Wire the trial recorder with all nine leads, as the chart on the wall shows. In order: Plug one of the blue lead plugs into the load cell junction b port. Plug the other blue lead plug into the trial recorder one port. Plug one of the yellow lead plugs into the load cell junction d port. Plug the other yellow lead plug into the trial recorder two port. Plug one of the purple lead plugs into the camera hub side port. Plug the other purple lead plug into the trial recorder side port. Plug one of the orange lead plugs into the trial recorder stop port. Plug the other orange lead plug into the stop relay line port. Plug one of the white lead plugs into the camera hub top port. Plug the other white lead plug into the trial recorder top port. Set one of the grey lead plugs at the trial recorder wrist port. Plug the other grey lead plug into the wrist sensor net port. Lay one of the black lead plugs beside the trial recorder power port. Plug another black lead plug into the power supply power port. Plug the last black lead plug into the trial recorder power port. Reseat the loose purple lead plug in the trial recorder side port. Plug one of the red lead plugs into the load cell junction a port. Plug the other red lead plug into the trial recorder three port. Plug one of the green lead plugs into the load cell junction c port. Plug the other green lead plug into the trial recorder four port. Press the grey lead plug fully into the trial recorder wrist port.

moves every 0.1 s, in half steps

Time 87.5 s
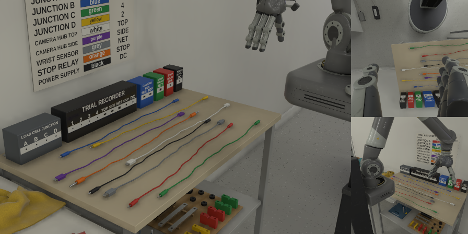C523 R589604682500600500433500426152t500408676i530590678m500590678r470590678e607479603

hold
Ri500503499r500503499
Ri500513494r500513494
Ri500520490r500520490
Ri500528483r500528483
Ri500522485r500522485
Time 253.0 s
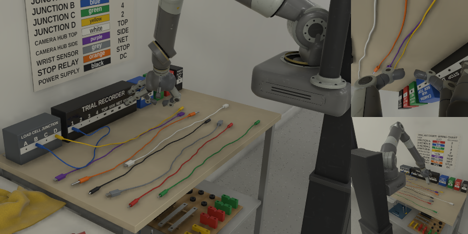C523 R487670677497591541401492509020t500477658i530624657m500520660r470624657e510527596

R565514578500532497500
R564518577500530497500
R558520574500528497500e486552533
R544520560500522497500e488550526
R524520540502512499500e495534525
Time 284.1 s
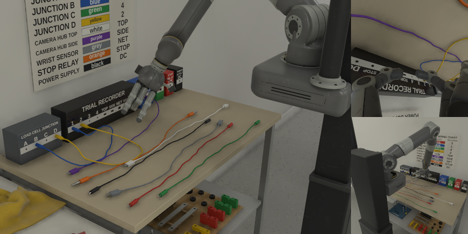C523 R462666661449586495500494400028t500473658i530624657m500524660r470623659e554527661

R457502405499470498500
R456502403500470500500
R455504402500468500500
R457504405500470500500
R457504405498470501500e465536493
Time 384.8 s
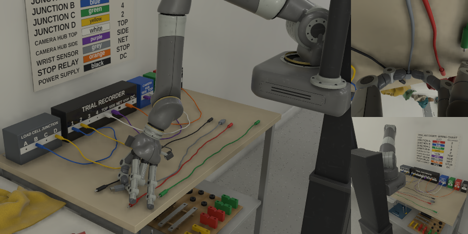C523 R465687552457586474542493409010t500481657i530624657m500514660r470625657e508530579

Rt500501500m500499500
Rt500502499i500499501m500495497r500498502
Rt500505497i500496504m500490494r500493506
Rt500508495i500492507m500486491
Ri500490508m500486492r500492506
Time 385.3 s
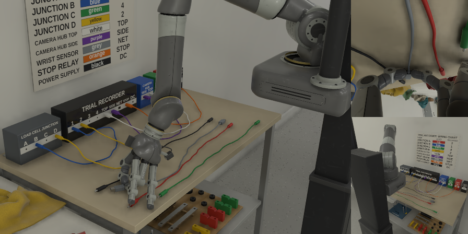C523 R465687551457586474542493409009t500481658i530624658m500514660r470620661e508530579

R501500502t500509496m500485492r500492506
R501496502i500491508r500492506
R500494503t500509495i500492506r500492505
R498492501i500492506r500492505
R498486501i500489508r500492505
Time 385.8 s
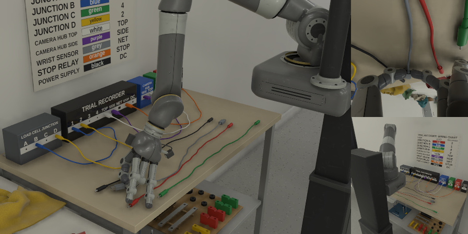C523 R465686551457586473542493409009t500481659i530616665m500513660r470608670e509529580

R500480503r500492505
R498476501r500492504
R500476500t500508495m500488493
R500482500t500506497m500492496r500496502
Rt500505497m500493497r500496502
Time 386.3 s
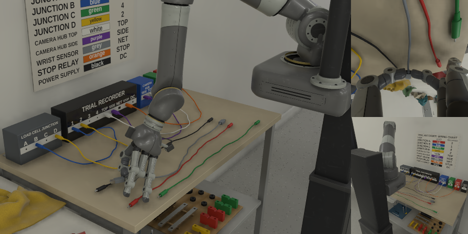C523 R465680552457586474542494409009t500481659i530604673m500513660r470597675e512523579

hold
hold
Rr500499500
hold
hold
R502488509500502500500
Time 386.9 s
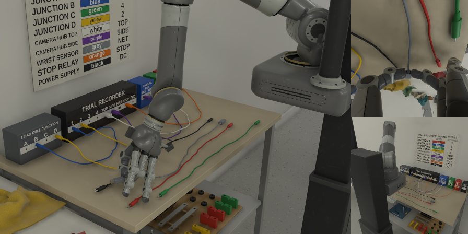C523 R465680552457586474542494409009t500481658i530604673m500513661r470594676e512523579

R503476521500506500500
R502468551500518500500
R504470578500528500500
R505474594500532500500m500492496
R507482603500532500500t500506496m500491495e514480546
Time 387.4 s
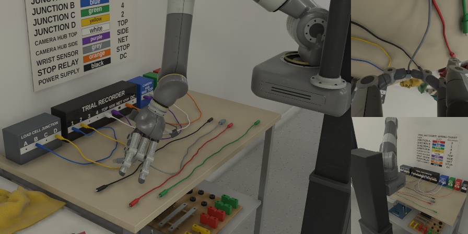C523 R466673567453586483524494403009t500481658i530604673m500513661r470594676e516516585

R505488607500532500500t500507496m500490494
R504490608500530500500t500506496m500491495
R504492605500530500500t500507496m500490494
R502496604500530500500t500506497m500491495
R501498605501528502500t500505497m500492496
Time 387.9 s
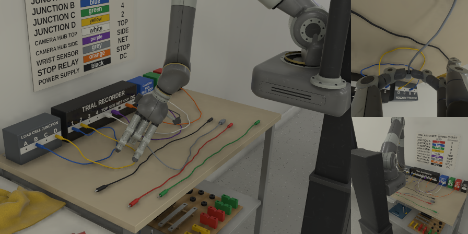C523 R467670597450586497495493400009t500481658i530604673m500513661r470594676e519513598

R501498608501528502500m500493496
R501500605502528499500
R501502605502528499500
R498502605500526500500
R497502606500526500500
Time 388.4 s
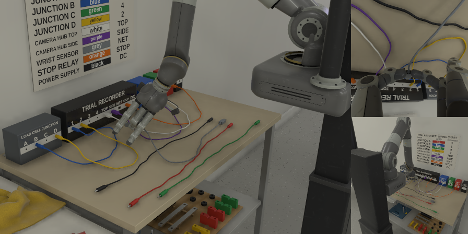C523 R466671629451586511467493406009t500481658i530604673m500513661r470594676e521514610

R495504607501526502500
R494506606501524502500
R492510604502524499500m500492496
R488510603502522499500m500493496
R485512592501516502500m500492496
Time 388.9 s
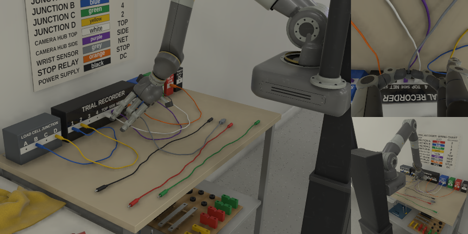C523 R464673658455586522447494415009t500481658i530604673m500513661r470594676e522520622

R483512581501510502500m500493496
R481512564m500492495
R480512547500502500500t500506496m500490494
R482512531t500505497m500492496
R484508522m500493496
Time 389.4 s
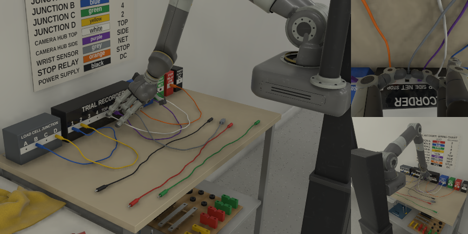C523 R458677672455586524444494417009t500481658i530604673m500513661r470594676e523527632

R492504509m500492496
R497502503
Rt500506497m500490495
Rt500507496m500488494
Rt500508496m500488493
Rt500509495m500486492
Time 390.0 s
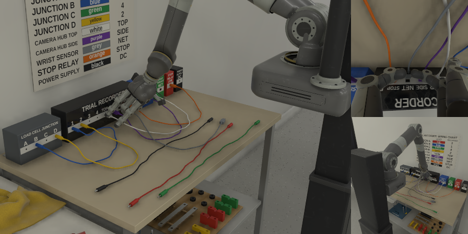C523 R458677673455586524444494417009t500481658i530604673m500513661r470595676e523528633

Rt500508496m500488493
Rm500488494
hold
hold
R494496505500498500500
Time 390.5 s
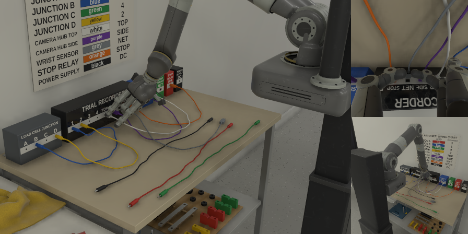C523 R458677673455586524445494417009t500481658i530604673m500513661r470595676e523528633

R489494509501498502500
R489496509t500509495m500486492
R493500504t500506497m500491495r500499501
R494500502
R495502504m500490495
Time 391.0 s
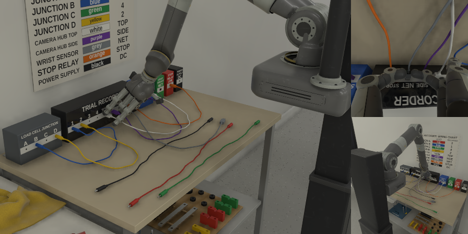C523 R456676675454586524445494417009t500481658i530604673m500513661r470594677e523528633

R494502505t500507497m500488494
R492500507t500508496m500487493r500500499
R489500509500496500500t500509495m500486492
R488500510t500510495m500484491
Rr500501500
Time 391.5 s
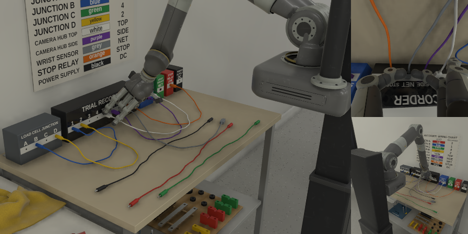C523 R455676676454586524446494416009t500481658i530604673m500514661r470594676e524529634

hold
Rm500483490
hold
R491502505498496501500t500512493m500481488
R488502508498494501500t500516490i500505497m500475483r500501499
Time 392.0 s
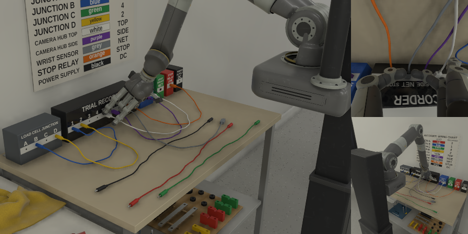C523 R455676676454586523447494416009t500481658i530604673m500514661r470595676e524529635

R485502510498494501500t500517490i500504497m500474482
R482502510500494503500r500500499
R481502511500494503500m500473482r500499500
R479502513i500497502
R478502511i500494503
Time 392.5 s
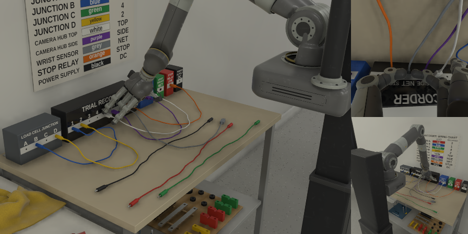C523 R454676677454586522449494414009t500482658i530607671m500514661r470595676e525529637

R476502512
R475502514
Ri500496502
Ri500495502
hold
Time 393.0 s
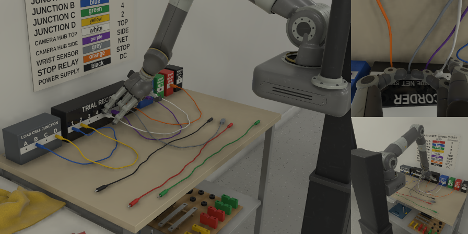C523 R454676677454586522448495415009t500482658i530598675m500514661r470595676e525530637

hold
Ri500498501
R475502514
R473502515
R472502516
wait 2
R485502507
R497504497
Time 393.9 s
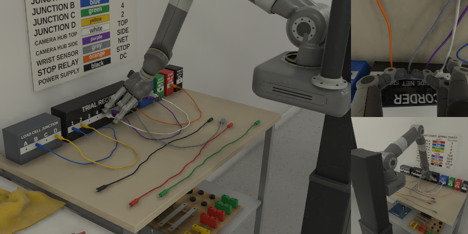C523 R454675677454586522448495415009t500482658i530596676m500514661r470595676e525529637

R502504496
hold
hold
hold
hold
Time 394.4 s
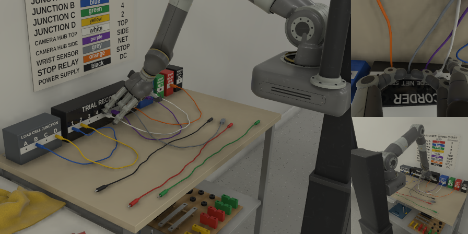C523 R454675677453585522449494414009t500481659i530596676m500513662r470594676e525529637

hold
hold
R496504498
R494506500t500518489
Rt500513492i500507496m500480486r500508497
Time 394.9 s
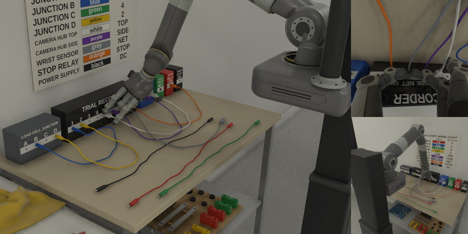C523 R454675677453585522449494414009t500481659i530596676m500513662r470594676e525529637

Rt500504497i500517491m500495494r500519490
Rt500497500i500522487m500505498r500523486
Rt500496500i500519487m500507499r500521485
Rt500495500i500511491m500507500
Ri500508493r500508494
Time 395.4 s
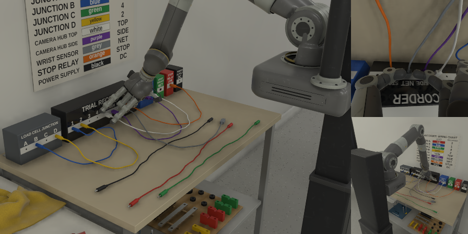C523 R453676676453585522449494414016t500480657i530619661m500519660r470621660e525529637

R498502501t500496501m500501500
R507494499t500496501
R519482494499500498500t500492502m500503500
R544468486499514498500t500494501m500504500
R569462482500528500500t500497500e498444446
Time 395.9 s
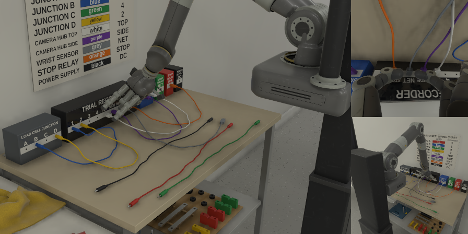C523 R458672675455586523446494416026t500473658i530624657m500523660r470625657e526524634

R589470484500540500500e491450431
R600482490499550498500t500501500
R604492495500554497500
R604496498502552499500
R605498496502552499500
